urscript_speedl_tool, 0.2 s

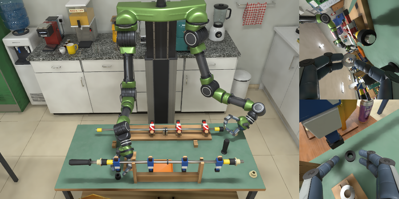R -208 1123 773, -35 74 -57, -86 -1 51, 47, tips 0 -33 146, 12 31 146, -12 31 147. L 432 1057 1036, -99 11 -8, 14 84 -52, 23, tips 0 20 129, 12 -20 131, -12 -20 131. Base. Camera 2022, -2 62 78, 100 3 0

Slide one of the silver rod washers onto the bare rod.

speedl(in_tool([0.000, 0.000, 0.000, 0.00, 0.00, 0.00]), a=5) # right
rq_move(159) # right
set_thumb([0.000, 0.000, 0.000]) # right
set_index([0.000, 0.000, 0.000]) # right
set_middle([0.000, 0.000, 0.000]) # right
speedl(in_tool([0.138, 0.073, -0.076, 0.01, 0.28, 0.45]), a=5) # left
rq_move(238) # left
set_thumb([0.000, 0.000, 0.000]) # left
set_index([0.000, 0.000, 0.000]) # left
set_middle([0.000, 0.000, 0.000]) # left
set_base([0.000, 0.000, 0.00])
